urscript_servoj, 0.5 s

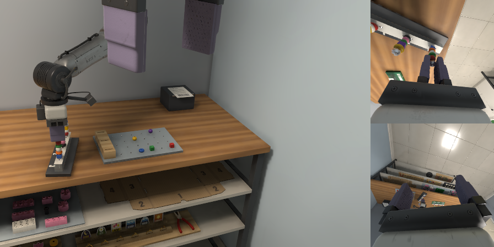R joints 76 21 -70 72 -107 99 -133, 632 -125 528, 0 0 -100, 0 -100 0, 94. L joints -8 33 -80 109 -2 -75 -37, 42 111 116, 0 0 -100, 87 -49 0, 13. Torso joints 654. Base. Camera 855 -385 610, -54 73 -43, 78 62 8
servoj([1.3300, 0.3692, -1.2290, 1.2600, -1.8655, 1.7366, -2.3137]) # right
rq_move(0) # right
servoj([-0.1326, 0.5834, -1.3968, 1.9009, -0.0390, -1.3006, -0.6478]) # left
rq_move(219) # left
set_torso([0.654])
set_base([0.000, 0.000, 0.0000])

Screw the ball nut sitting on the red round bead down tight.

servoj([-0.1303, 0.5835, -1.3997, 1.9008, -0.0382, -1.3011, -0.6543]) # left
rq_move(119) # left
